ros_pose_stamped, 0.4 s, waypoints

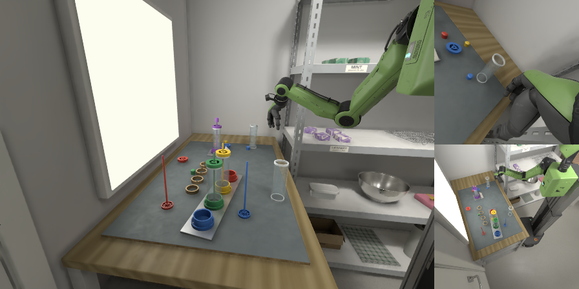R 488 -410 172, -16 -1 -99, 55 -83 -8, 61, tips 15 8 124, 24 85 125, 6 85 126, -10 40 66. Base. Camera 298 626 412, 43 -84 -32, -89 -46 0
pose: {position: {x: 0.4881, y: -0.4100, z: 0.1725}, orientation: {x: -0.953, y: -0.292, z: 0.077, w: 0.018}}
gripper: {position: 0.0614}
thumb: {thumb_x: 0.0147, thumb_y: 0.0083, thumb_z: 0.1244}
index: {index_x: 0.0242, index_y: 0.0846, index_z: 0.1254}
middle: {middle_x: 0.0064, middle_y: 0.0849, middle_z: 0.1256}
ring: {ring_x: -0.0097, ring_y: 0.0404, ring_z: 0.0657}
base: {forward: 0.0000, left: 0.0000, turn_left: 0.000}

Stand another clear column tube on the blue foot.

pose: {position: {x: 0.6028, y: -0.4735, z: 0.1889}, orientation: {x: -0.951, y: -0.308, z: 0.013, w: 0.005}}
gripper: {position: 0.0564}
thumb: {thumb_x: 0.0147, thumb_y: 0.0110, thumb_z: 0.1244}
index: {index_x: 0.0240, index_y: 0.0829, index_z: 0.1254}
middle: {middle_x: 0.0064, middle_y: 0.0822, middle_z: 0.1256}
ring: {ring_x: -0.0097, ring_y: 0.0404, ring_z: 0.0667}
base: {forward: -0.0001, left: 0.0000, turn_left: 0.000}
